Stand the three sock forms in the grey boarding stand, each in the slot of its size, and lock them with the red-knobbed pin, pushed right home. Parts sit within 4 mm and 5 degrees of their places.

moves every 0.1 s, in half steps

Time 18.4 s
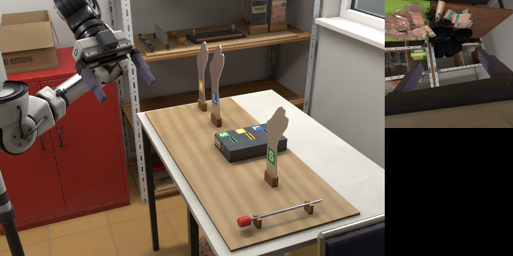C528 R466583451553563443573500569110e436604554

hold
B502502500
B509508500
B517516500
B525524500
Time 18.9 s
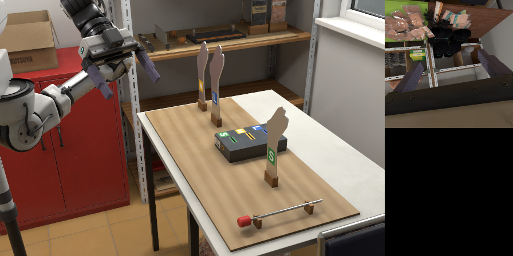C528 R469583456553563443573500569110e439604558

B532530500
B537535500
B540538500
B541539500
B540537500
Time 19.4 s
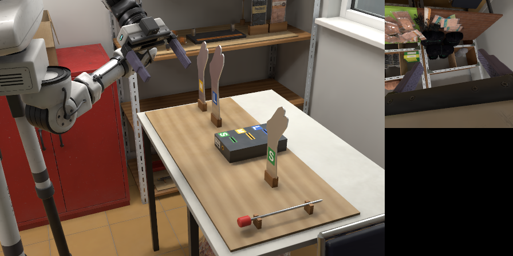C528 R487583479553563443573500569110e455604580

B537534500
B533530500
B527525500
B519518500
B510510500
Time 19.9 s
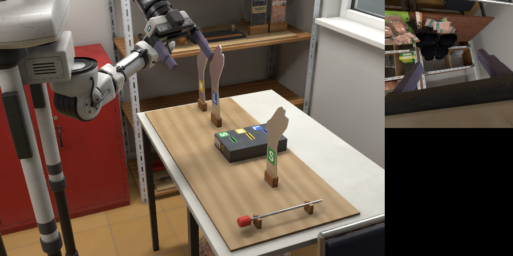C528 R499584495553563443573501569110e469604598

hold
hold
hold
hold
hold
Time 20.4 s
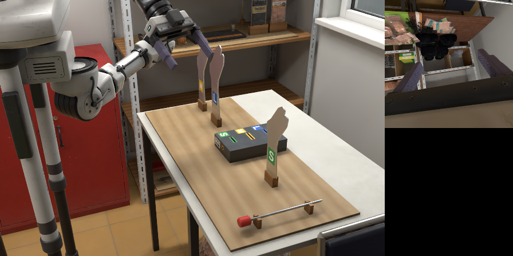C528 R499583495553563443573500569110e469604599

R505504518500498500460
R510506539500492500460
R519512565502478502460
R526516587506462506460
R529518602506448508460
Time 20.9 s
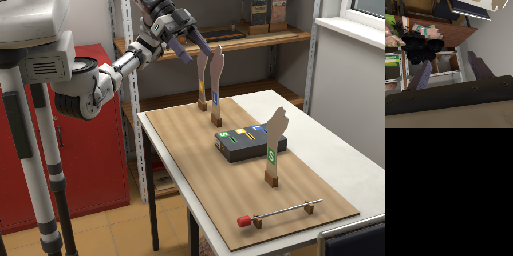C528 R504586511562566457557501582070e461607604

R530518610506440508460
R528520610505438510460
R527518606503438510500
R525518601503438510500e419448514
R523518601501436510500e422440506
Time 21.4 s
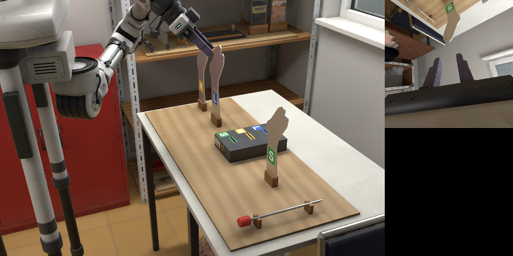C528 R511591539569573498503501600030e442599611

R519516599499436510500e444448497
R519516595499438510500
R519518593497438510500
R515516591497438510500
R513516589497438510500
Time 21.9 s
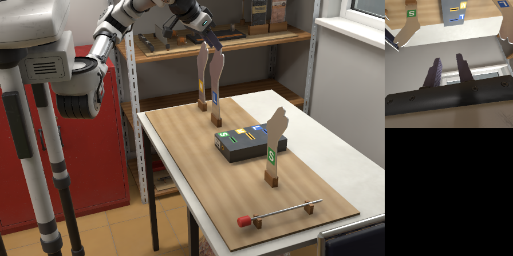C528 R516596565552579532447500585030e432587609

R513518589496438508500
R515518589494438508500
R515516589494438506500
R514518587492438506500
R514520587492438506500e526494491
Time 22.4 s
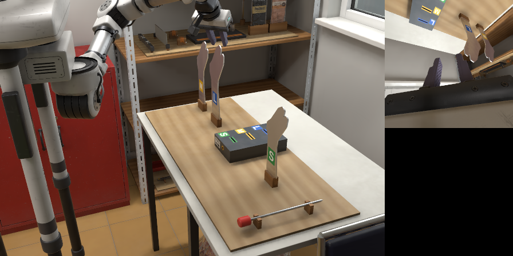C528 R520601589522585548409500541030e433580606

R516520587492438504500e532500492
R517522589492440502500e534504494
R517524591492440502500
R517526593490440499500
R519528591492444498500
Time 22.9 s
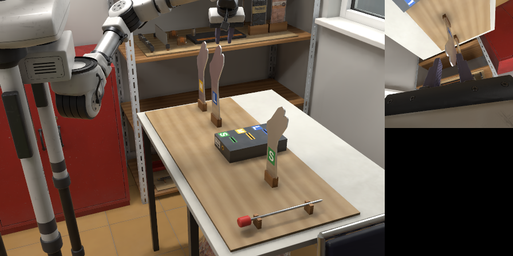C528 R525607614493589544401500485030e443582604

R518530585494450498500
R513530565496468500500
R508526544498486500500
R505516522
hold
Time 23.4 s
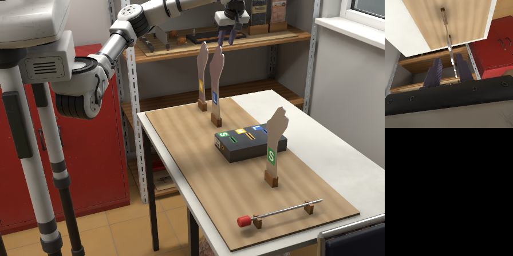C528 R527613627485591540406499465030e449585603

hold
hold
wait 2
R500516506
R497534514500502498490
R493552522
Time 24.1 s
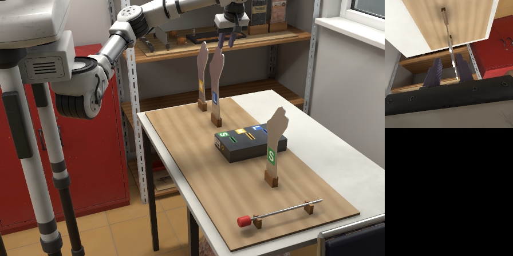C528 R527616628486591540406500466030e448587605

R491562524500500498500
R491564524
R491558524e479512511
R493546522e484502505
R493534516
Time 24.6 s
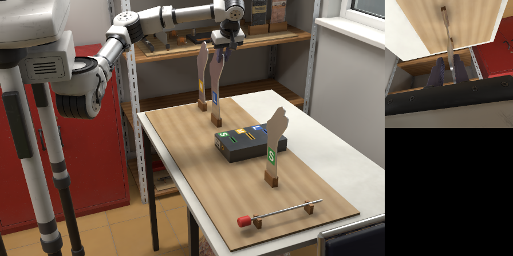C528 R525632635486591540406501466020e443592608

R498520506
R500506502
hold
R500498500500500500480
R500500500
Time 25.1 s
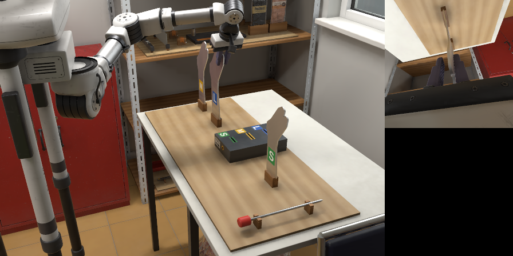C528 R525634636486591540406501466020e443593609

hold
hold
hold
hold
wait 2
R500484500
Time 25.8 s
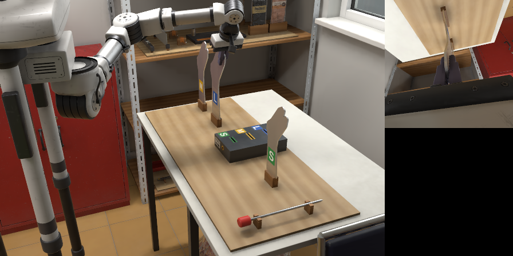C528 R525634636486591540406501466004e443593609

R500466500
R500448500
R502442496
R515446485
R534454470
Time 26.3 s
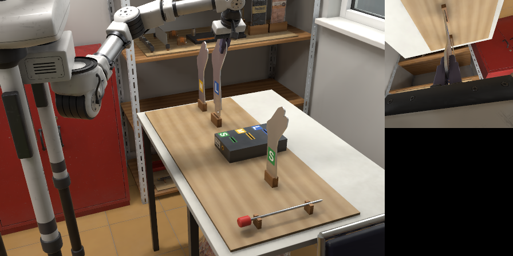C528 R527621633486591539406501466004e445588606

R553468451
R569480435
R578488426
R578490424
R578492426
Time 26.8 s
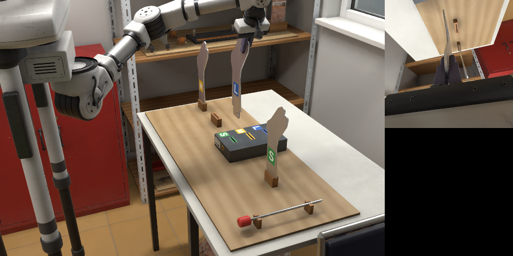C528 R546617615486591539406500466004e464586595

R576494426
R578498426
R578500426
R570504431
R559508441504500500500
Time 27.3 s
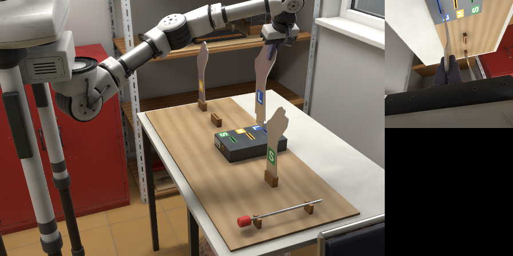C528 R565617596486591539406500466004e484588576

R542512460
R525514475
R510508491
hold
R500498500
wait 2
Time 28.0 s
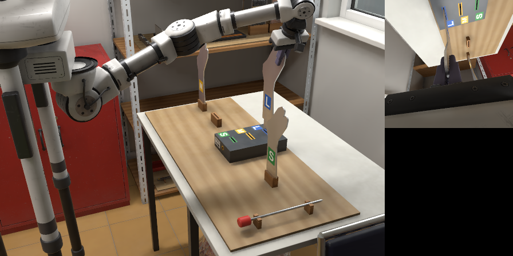C528 R570620591486591540406501466004e491590568

R500502498
R500506496
R498508496
R498508498
R500508498
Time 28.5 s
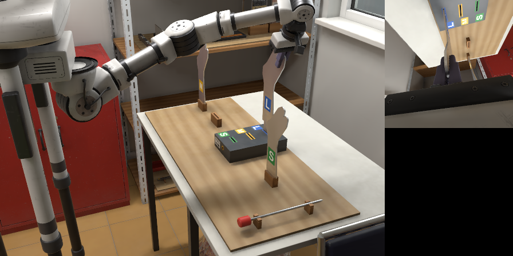C528 R570622591486591540406501466004e490591569

R500508498
R500510498
R498510500
R500508500
R500508500
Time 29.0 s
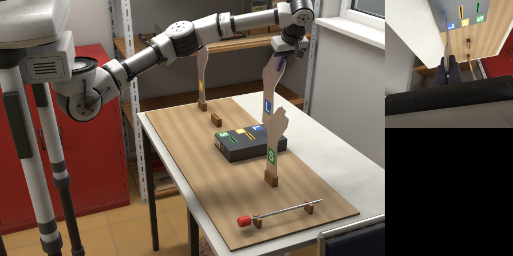C528 R570625590486591540406501466004e490592571

R500510500
R498510500
R498508500
R500508500
R500508500
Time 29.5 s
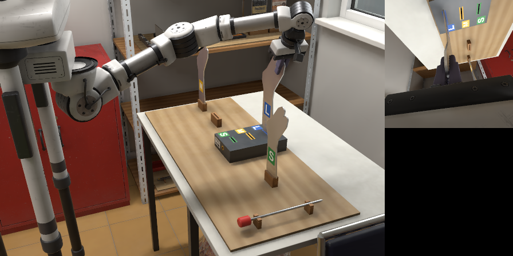C528 R570628590486591540406501466004e490593572

R500508498
R498508500
R498508500
R500508500
R500508498
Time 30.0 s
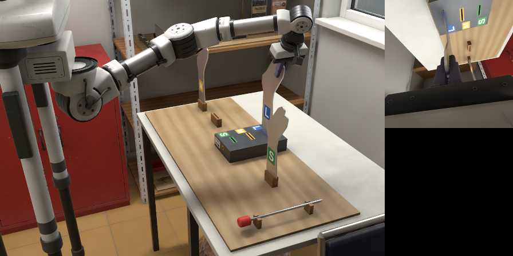C528 R570630590486591540406501466004e489594573

R500506498
hold
hold
R500502500500502500510
R500502500500502500506
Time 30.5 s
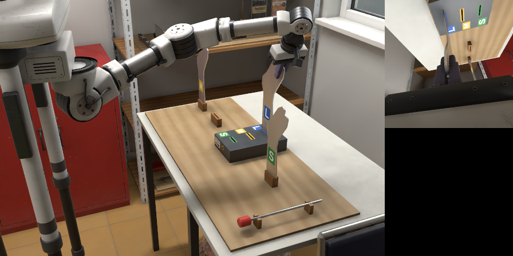C528 R570631590487590541406501467004e489595574

hold
hold
hold
hold
hold
